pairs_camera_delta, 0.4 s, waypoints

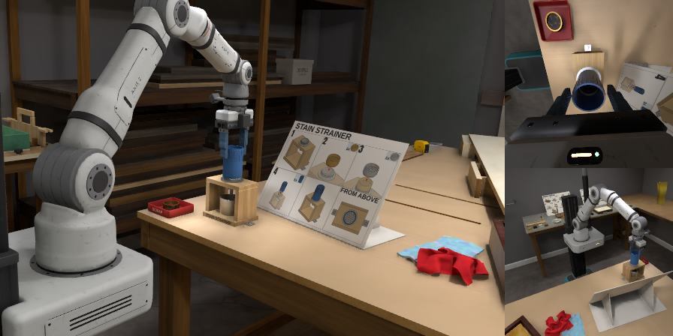R -54 -45 1524, -5 97 23, 63 -15 76, 69. Camera 506, 5 -97 -23

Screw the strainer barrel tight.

position x=+0 y=+1 z=+0 rotation rx=+2.7 ry=-49.0 rz=-11.6
